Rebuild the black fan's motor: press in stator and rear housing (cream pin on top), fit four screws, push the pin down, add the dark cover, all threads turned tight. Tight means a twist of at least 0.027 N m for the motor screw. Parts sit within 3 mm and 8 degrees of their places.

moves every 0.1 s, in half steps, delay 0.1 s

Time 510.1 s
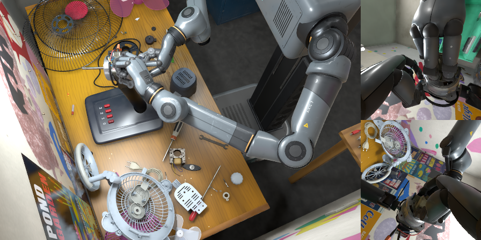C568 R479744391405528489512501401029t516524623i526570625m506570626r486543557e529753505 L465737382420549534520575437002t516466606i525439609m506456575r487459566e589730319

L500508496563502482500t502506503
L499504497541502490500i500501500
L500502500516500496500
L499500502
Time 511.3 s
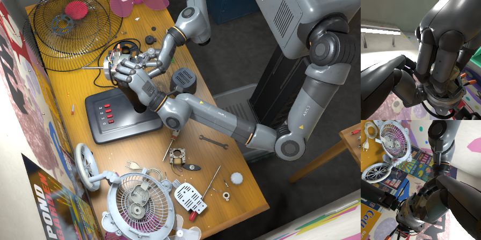C568 R479744391405528489512501401029t516524623i526570625m506570626r486543557e529753504 L465737381415531543522594476000t518467606i524448609m506456575r487460567e594754334

R502498504 L495500504t502484493i499512490m500500497r500500497
Lt503480490i499516487m500500497r500500497
Lm500500497r500500497
R503498502 L495498504t503479489i499518486m500500497r500500497
Lm500500497r500500497
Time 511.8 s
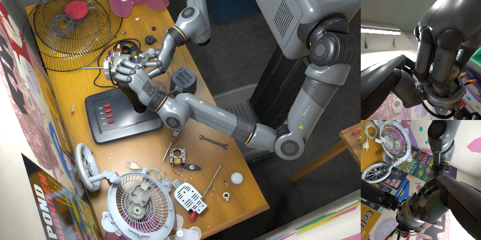C568 R479744391405528489512501401029t516524623i526570625m506570626r486543557e529753505 L465737381415531542522594476000t518466606i524448608m506456571r487460563e594754334

Lm500500497r500500497
L495498504497500501500t503479489m500500497r500500497
L494498506485502502500
L493496508471504501500m500500497r500499498
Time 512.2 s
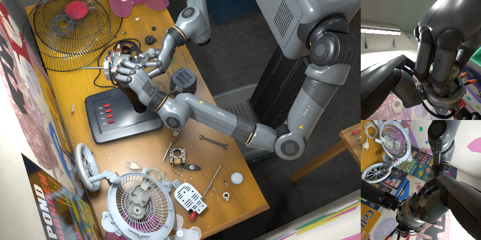C568 R479744391405528489512501401029t516524623i526570625m506570626r486543557e529753504 L465737381415531542522594474000t518466606i524448608m506456567r487460559e594752333

L495496509464506502500
L496496507464506502500
L496498507464506502500m500499499r500499499
L495496509462506500500
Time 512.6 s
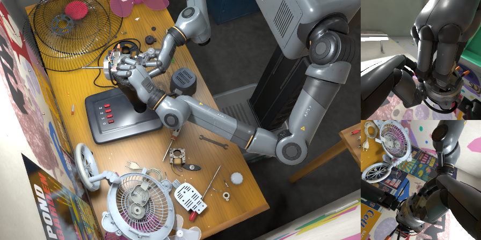C568 R479744391405528489512501401029t516524623i526570625m506570626r486543557e529753504 L465737382416540536519585451000t519466607i524448608m506456564r487459557e592741325

L495496509462506500500
L495498509466506503500
L496498507478504501500
L495500504
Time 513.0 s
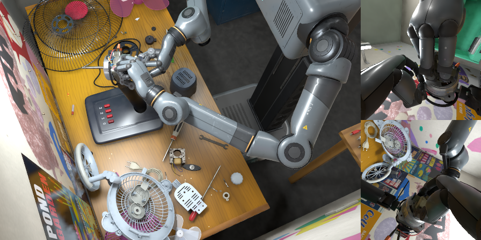C568 R478744391405528489512501401029t516524623i526570625m506570626r486543557e529753504 L465737382416547529516570431000t519466607i524450607m506455564r487458557e589731319

Lt503479489i499515489r500499500
hold
Li499515489
L496496507497502501500t502485492i499508493m500500502r500501502
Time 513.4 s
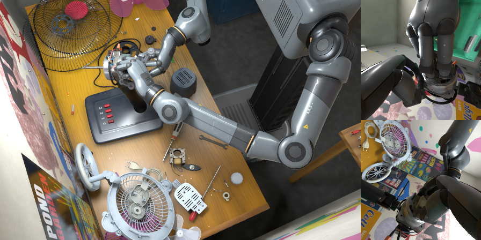C568 R478744391405528489512501401029t516524623i526570625m506570626r486543557e529753505 L465738382417548528516569430000t518463606i524453606m506455564r486457557e589730319

Lt500496498i500496499m500501507r500502506
Lt500503501i501488502m500500508r500501506
L499496506503500499500t499505502i501488503m500500506r500501506
L498496503524500491500t500505502i501490503m500500505r500501505
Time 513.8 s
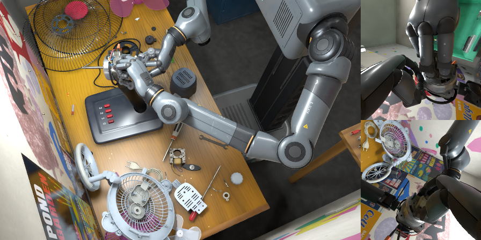C568 R479744391405528489512501401029t516524623i526570625m506570626r486543557e529753504 L465737382417548528515569429000t518466606i525443608m506456572r487459563e589729319

L497500501545500483500t499504502
L497502498556502480500i500499501
L497504498555504482500t500502502
L497502498535504489500i500501500
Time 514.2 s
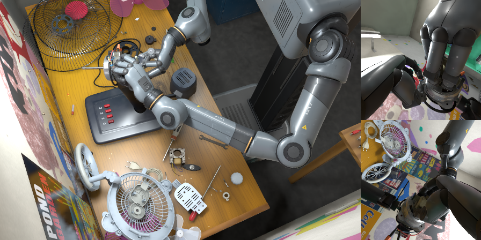C568 R479744391405528489512501401029t516524623i526570625m506570626r486543557e529753505 L465737382424545546525587458004t517468607i525439609m506456575r487460567e590736322

hold
hold
hold
L504504500495490511500t500502503
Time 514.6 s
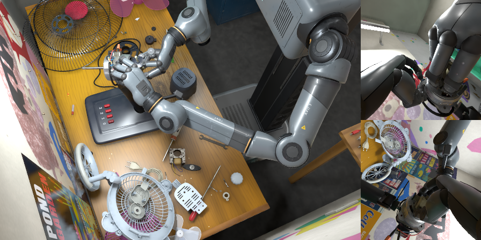C568 R479744391405528489512501401029t516524623i526570625m506570626r486543557e529753505 L465737381425544549527589462003t517468607i525440609m506456575r487460567e590736322

L510506495491484518500
L512514488493488515500
L508516486t500500499
L503518490t500499498
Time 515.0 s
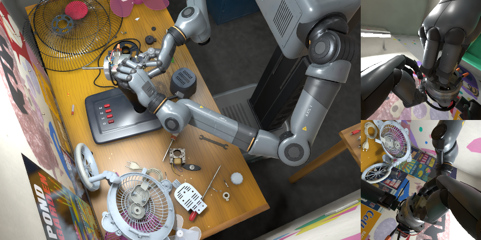C568 R479744391405528488512501401029t516524623i526570625m506570626r486543557e529753505 L466739379417538542521589461005t517469609i525440609m506456575r487460567e594744326

L499514497t500498498
L493510503t500499499
L490506505
L488506504
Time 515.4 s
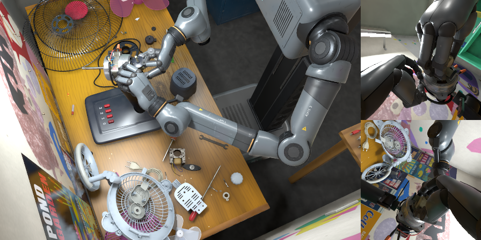C568 R479744391405528489512501401029t516524623i526570625m506570626r486543557e529753505 L466741379417537542520590461003t517468607i525441608m506456575r487460567e593745326

L487506506i500499502
L490506505499498497500
L490506505i500497503
R504498505 Li500497504
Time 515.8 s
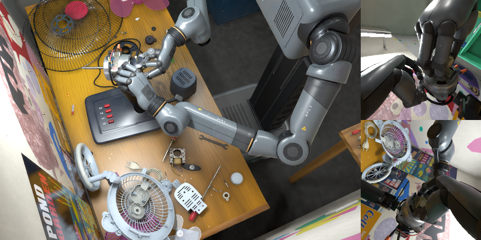C568 R479744391405528489512501401029t516524623i526570625m506570626r486543557e529753504 L465741379417537542521590461003t517468607i525442607m506456575r487460567e593745327

Li500496504
L490506505
L489504507i500496505
L489502507i500495505
L488500509
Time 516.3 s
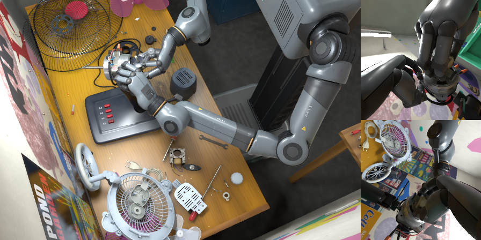C568 R478744391405528489512501401029t516524623i526570625m506570626r486543557e529753505 L465741379417537542521590461002t517468607i525442607m506456575r487460567e593745327

L488500509i501494505
Li501493506
R505500499 L491502504i501492506
L491502504i501491506
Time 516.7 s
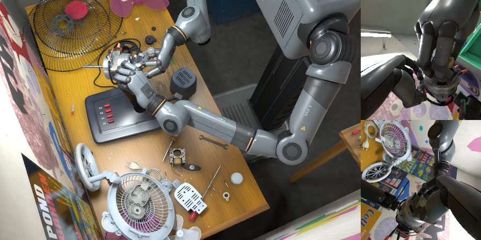C568 R478744392405528490511501401029t516524623i526570625m506570626r486543557e529753505 L465740380417537542521590461002t517468607i525443607m506456575r487460567e593745327

Li501490506
hold
L490498508i501489507
L489496510i501488507
L489496510
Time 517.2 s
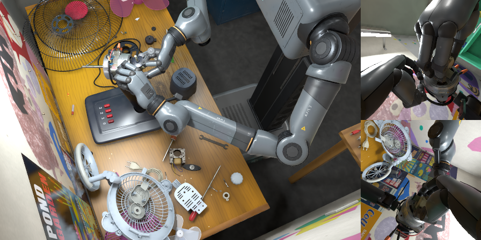C568 R478744392404528490511501401029t516524623i526570625m506570626r486543557e529753504 L465740380417538542521590461002t517468607i525442608m506456575r487460567e593745327

L489496510i501488506
Li501488506
hold
Li501488506
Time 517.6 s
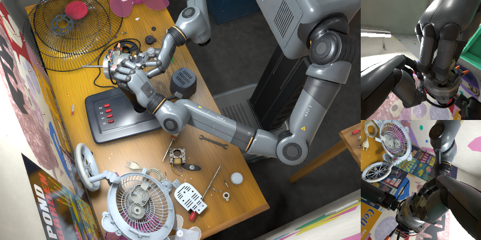C568 R478744392404528490511501401029t516524623i526570625m506570626r486543557e529753504 L465739380417538542521590461004t517468607i525440609m506456575r487460567e592745327

hold
L491500506
Rt509556466 L496498502
L502498497
L504498493
L505498491i501494503
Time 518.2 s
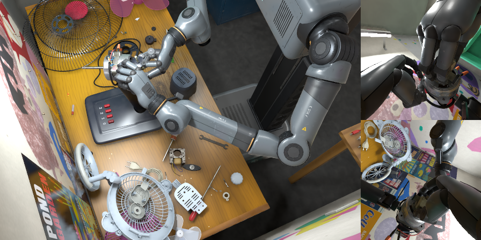C568 R479745391405528489512501401029t515524623i526570625m506570626r486543557e529754504 L466739379417538541521589461008t517468607i526432613m506456575r487460567e594744326

Li500502499
Li499508496
Li499509495
hold
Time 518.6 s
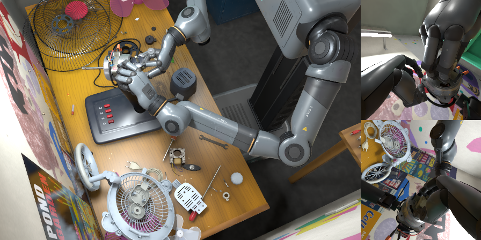C568 R479745391405528488512501401029t515524623i526570625m506570626r486543557e529753505 L466739378417538541522589461005t517468607i525437610m506456575r487460567e594744325

hold
hold
R501500503t504533488i499482495m500482493 L505486480500508496500t500501499i500503498m500500499e495452469
Rt501500500i500499500m500499500 L509474459502518489500t500501500i500499500m500500501e490410447
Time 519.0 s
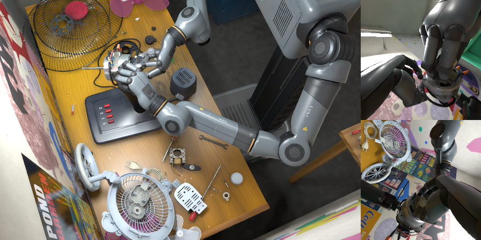C568 R478745391405528488512500401030t515524623i526570625m506570626r486543557e529753505 L466739377419539543522589460003t517468607i525440608m506456575r487460567e594741323

R502502501t500499500i500501500m500501500 L508468444503526480500m500500501
R500502500t500499500i500501500m500501500 L511478439503526472500i500498501
R499502502t500500499i500502500m500502500 L535496427503498469500
Rt501499500i500503500m500502500 L562520425501466468500m500500499
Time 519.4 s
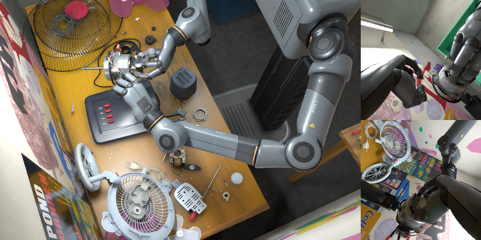C568 R479745391405528489512501401035t514521623i526572626m506572626r486543557e529754505 L470735364432552552534585459005t517469607i525439609m506456576r487460567e595719313

R502500501t502494500i501507499m500506499r500499504 L579538436500456469500
R503498499t503490500i501508499m500508499r500498506 L582546447501458475500
Rt502493500i500505499m500505499r500498507 L581556456505458477500
R499498502t500498500i500501500r500499505 L580562457506458475500
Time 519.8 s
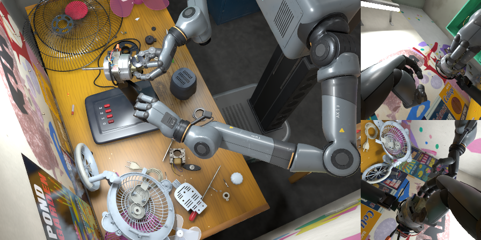C568 R479745391405528489512501401051t517513623i527580625m506579625r487541562e529754505 L488745351431565531561576476005t517469607i525439609m506456575r487460567e621727314

Rt500501500r500499504 L582566458507460476500
Rt500502500i500499500 L583566459509462477500
R503498499 L584570462509462477500
R504498500 L583572464509462477500
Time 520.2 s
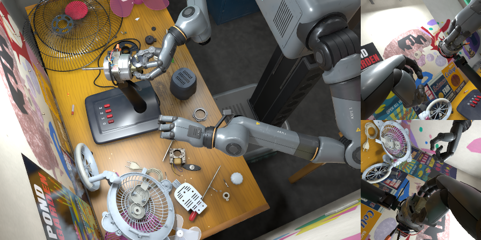C568 R479744392405528489512501401049t517514623i526579625m506579625r487540566e529753505 L506759341437576516577564500005t517469607i525439609m506456575r487460567e642742327

R520494503 L579576466511464478500
R535490505 L578576468512464477500
R551480505497500493500 L579578471510464476500
R557470502493502481500 L579580471510464476500
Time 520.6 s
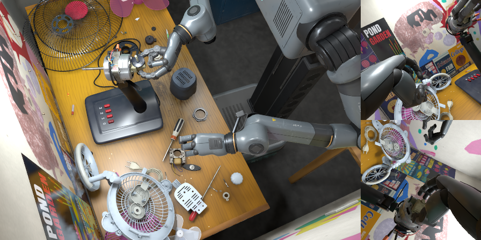C568 R486742392405530488512500401049t517514623i526579625m506579625r487540566e530755504 L523775334448585507583549525005t517469607i525439609m506456575r487460567e657750344

R544452501485502463500 L576582471510466476500
R518432504480500448500 L573584472510466476500
R475422518477496446500 L570586473511466474500
R435424533475494449500 L567586475509466473500e512512554
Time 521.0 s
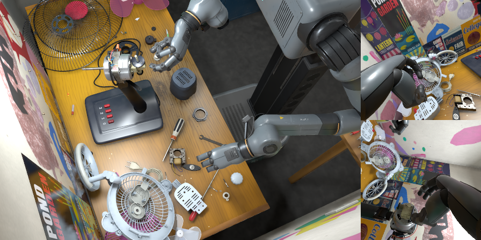C568 R490730393420557482510482402049t517514623i526579625m506579625r487540566e528754500 L540793327463593502581531550005t517469607i525439609m506456575r487460567e664754360

R407436542475490457500 L564586476508466472500e502514546
R393452541476490462500 L564588476506466471500e493520547
R385472535475490464500 L561592474507466469500
R382492529473490463500e489486503 L556594473505464468500
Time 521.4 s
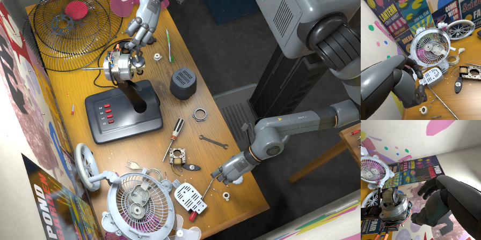C568 R469720402441573465508462408049t517514623i526579625m506579625r487540566e523747504 L555812322483599500570512570005t517469607i525439609m506456575r487460567e663758370

R385526519470494461500 L546590474502468471500
R394554508465496458500 L534584479500472477500
R419580495463500457500 L519572488499484486500
R445594483467504459500 L507556497500494493500
